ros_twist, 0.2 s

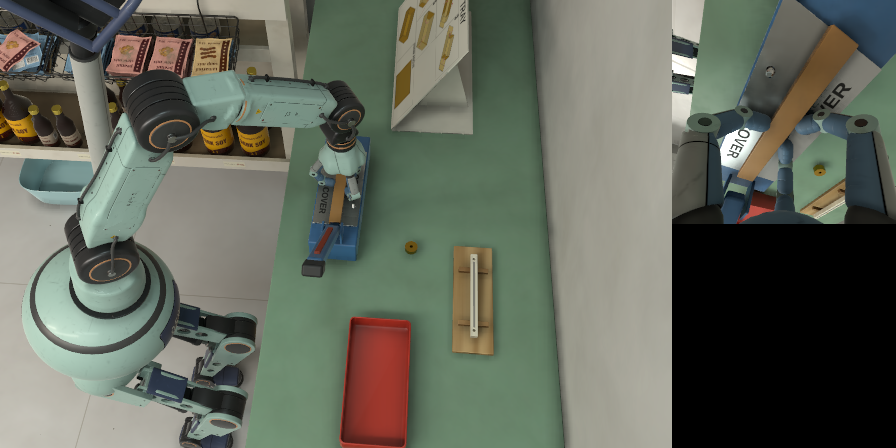R 413 221 67, 0 -1 -100, 100 -5 0, 28, tips 0 -24 131, 17 12 131, -17 12 131. Base. Camera 512 -677 1334, -7 53 -84, 100 8 -4

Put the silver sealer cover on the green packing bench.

twist: {linear: {x: 0.000, y: 0.000, z: 0.000}, angular: {x: 0.00, y: 0.00, z: 0.00}}
gripper: {position: 0.012}
thumb: {thumb_x: 0.000, thumb_y: 0.005, thumb_z: -0.001}
index: {index_x: -0.002, index_y: -0.011, index_z: 0.001}
middle: {middle_x: 0.004, middle_y: -0.010, middle_z: 0.001}
cmd_vel: {linear: {x: 0.000, y: 0.000}, angular: {z: 0.00}}
